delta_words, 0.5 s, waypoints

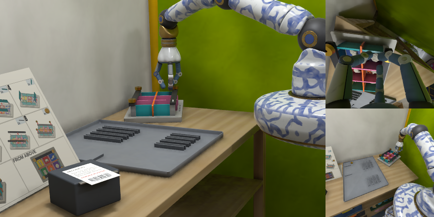R 11 403 2030, -2 100 -3, 90 0 -44, 27, tips 0 -27 147, 12 -4 139, -22 12 146. Base. Camera 1286, -1 24 97, 100 4 0

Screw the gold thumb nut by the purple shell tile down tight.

R right 5 up 15 away 2 tipaway 0 open 26t500500500i528534510m498501500 B500500499
